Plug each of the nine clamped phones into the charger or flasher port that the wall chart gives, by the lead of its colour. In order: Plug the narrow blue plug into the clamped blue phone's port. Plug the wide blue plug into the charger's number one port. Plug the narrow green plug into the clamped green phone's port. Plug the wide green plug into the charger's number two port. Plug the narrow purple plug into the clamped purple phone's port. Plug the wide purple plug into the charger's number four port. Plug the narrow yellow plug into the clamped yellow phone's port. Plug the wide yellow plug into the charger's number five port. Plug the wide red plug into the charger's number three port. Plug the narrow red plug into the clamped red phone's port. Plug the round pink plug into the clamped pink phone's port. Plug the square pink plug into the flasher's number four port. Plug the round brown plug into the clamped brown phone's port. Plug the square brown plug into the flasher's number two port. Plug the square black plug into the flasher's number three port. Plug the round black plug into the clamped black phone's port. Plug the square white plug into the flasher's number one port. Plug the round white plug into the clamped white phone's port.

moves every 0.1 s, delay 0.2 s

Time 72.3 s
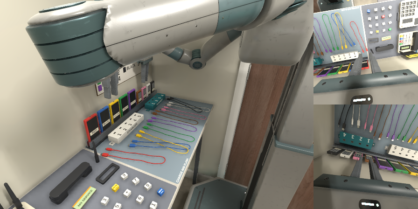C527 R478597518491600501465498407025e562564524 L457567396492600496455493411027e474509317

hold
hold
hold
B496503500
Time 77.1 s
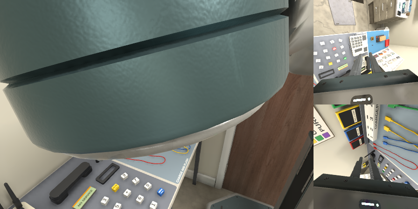C527 R482601418412538473547577457025e616587473 L471567318469577445470437428027e499498272

R538491479545496518500 L500510508494490497500e483496529
R539489479546497516500 L500508510495489497500e484497530
R539487479546497514500 L500506511496488497500e484493532
R539484479547498512500 L500504512496488497500e485491530
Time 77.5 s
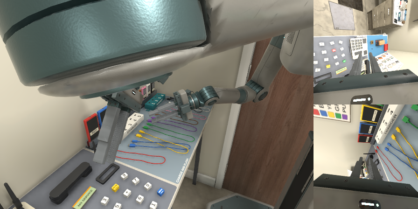C527 R493600412406529483529596502025e629592465 L471571320477574437474433430027e494497280

R539480480547499510500 L499500512497487498500e486488530
R538476480547500509500 L499497513498486499500e488486527
R537470480547501508500 L498492512500484500500e490480523
R536465480548502507500e508501488 L497487509502482501500e493476517
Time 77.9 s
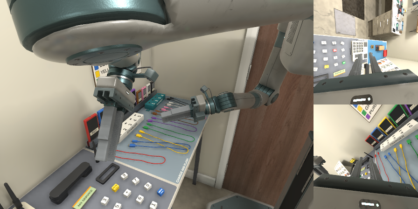C527 R505595405403522494516585551025e639594458 L470572324488572432482431430027e489495290

R535458480548503506500e504503480 L494479502506480502500e499467503
R534454479547505505500e502503475 L491472497511479504500e506462487
R531454478542506503500e501503469 L485468494520479508500e517464463
R527458478536505502500e499502468 L479469496528481512500
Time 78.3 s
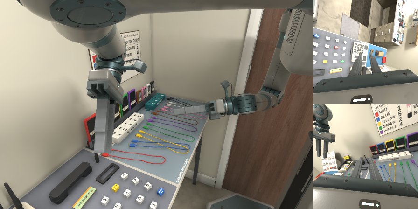C527 R517584399401514505512548587025e643594454 L469568326501574433497433426027e487488295

R521469482527504500500e499502473 L472478511535486515500
R516481486519503498500e499501479 L467486529539492517500
R512490491513502498500e499501486 L466489539536496517500e523508461
R509495494509501498500e500500490 L469488540531498516500e519509469
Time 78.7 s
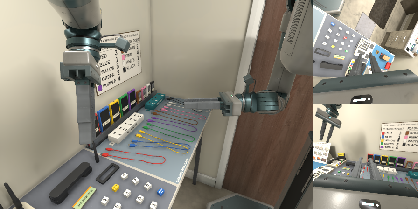C527 R525572392401508515516512598025e644595444 L462560326502591458520459411027e494478281

R507498496506500498500 L477488531523499512500
R505498497504500498500 L485489522516500509500
R504499498 L493493512
hold
